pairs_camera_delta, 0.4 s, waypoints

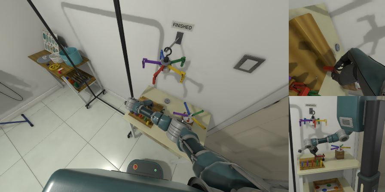R 49 113 794, 47 70 54, 51 -71 48, 2, tips 15 33 124, 16 56 126, 6 45 66, -10 42 59, -22 41 53. Base. Camera 788, 0 -60 -80

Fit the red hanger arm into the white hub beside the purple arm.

position x=+16 y=+10 z=-10 rotation rx=-0.5 ry=+6.9 rz=+8.6 grip=-2 thumb thumb_x=+1 thumb_y=+6 thumb_z=-2 index index_x=+1 index_y=-5 index_z=-1 middle middle_x=+0 middle_y=-1 middle_z=+0 ring ring_x=+0 ring_y=-1 ring_z=+0 little little_x=+1 little_y=+0 little_z=+0 | base forward=+0 left=+0 turn_left=+0.0
